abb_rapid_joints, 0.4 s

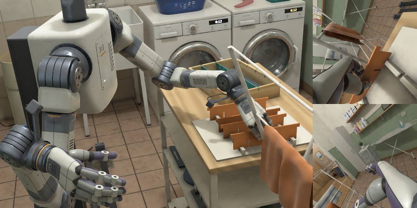R joints -5 16 88 137 72 -87 54, 291 -527 349, 89 36 -27, 38 -92 4, 96, tips 15 -12 123, 21 106 124, 4 106 125, -13 107 122, -28 104 102. L joints 32 27 -39 95 43 -58 -47, 614 115 57, 47 16 -87, -28 96 2, 0, tips 16 -38 124, 22 -54 125, 4 -53 124, -12 -49 122, -28 -50 110. Torso joints 790. Base. Camera 536 -1231 851, -19 88 -44, 98 17 -8
T_ROB_R: MoveAbsJ [-5.2,16.0,88.3,136.7,72.1,-87.2,54.2], vmax, fine, tool0;
T_ROB_R: g_MoveTo 96.0;
T_ROB_R: Set_thumb [14.9,-12.0,123.1];
T_ROB_R: Set_index [21.1,105.6,124.2];
T_ROB_R: Set_middle [3.9,106.3,125.3];
T_ROB_R: Set_ring [-12.5,106.7,121.6];
T_ROB_R: Set_little [-28.1,104.4,102.2];
T_ROB_L: MoveAbsJ [32.4,27.5,-39.5,94.6,42.5,-57.9,-46.7], vmax, fine, tool0;
T_ROB_L: g_MoveTo 0.0;
T_ROB_L: Set_thumb [15.7,-38.4,123.7];
T_ROB_L: Set_index [21.6,-53.7,125.3];
T_ROB_L: Set_middle [4.1,-52.5,124.3];
T_ROB_L: Set_ring [-12.5,-49.4,122.3];
T_ROB_L: Set_little [-27.6,-49.8,109.6];
Set_torso [789.8];
Set_base [0.0,0.0,0.0];

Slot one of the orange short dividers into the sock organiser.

T_ROB_R: MoveAbsJ [-5.2,16.2,88.3,136.7,72.1,-87.3,54.4], vmax, fine, tool0;
T_ROB_L: MoveAbsJ [36.0,27.9,-37.3,99.4,44.0,-65.4,-44.0], vmax, fine, tool0;
T_ROB_L: Set_thumb [17.1,-50.0,119.5];
T_ROB_L: Set_index [20.7,-45.9,122.3];
T_ROB_L: Set_middle [3.7,-51.0,123.6];
T_ROB_L: Set_ring [-11.9,-46.7,121.2];
Set_torso [788.8];
Set_base [0.0,0.1,0.0];
